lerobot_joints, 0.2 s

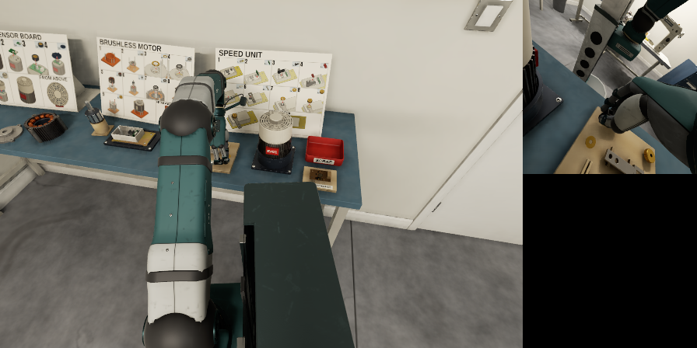R joints 90 52 60 105 -168, 35 -519 50, -13 0 -99, 17 98 -2, 7, tips 16 37 123, 24 57 124, 5 61 124. Torso joints 490. Base. Head -92 48. Camera -63 94 641, -2 -67 -74, -100 4 0
{"j1.pos": 90.3, "j2.pos": 52.0, "j3.pos": 59.6, "j4.pos": 104.9, "j5.pos": -167.9, "grip.pos": 7, "thumb_x.pos": 16.2, "thumb_y.pos": 36.9, "thumb_z.pos": 123.1, "index_x.pos": 24.0, "index_y.pos": 56.7, "index_z.pos": 124.2, "middle_x.pos": 4.9, "middle_y.pos": 60.7, "middle_z.pos": 124.2, "t1.pos": 490.2, "forward.pos": 0.0, "left.pos": 0.0, "turn_left.pos": 0.0, "pan.pos": -92.1, "tilt.pos": 47.9}

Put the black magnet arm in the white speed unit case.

{"j1.pos": 90.4, "j2.pos": 50.3, "j3.pos": 58.2, "j4.pos": 107.5, "j5.pos": -166.8, "grip.pos": 0, "thumb_x.pos": 17.2, "thumb_y.pos": 58.8, "thumb_z.pos": 113.2, "index_x.pos": 21.3, "index_y.pos": 46.0, "index_z.pos": 119.7, "middle_x.pos": 5.1, "middle_y.pos": 47.7, "middle_z.pos": 118.0, "t1.pos": 490.2, "forward.pos": -0.1, "left.pos": 0.0, "turn_left.pos": 0.0, "pan.pos": -92.0, "tilt.pos": 48.0}
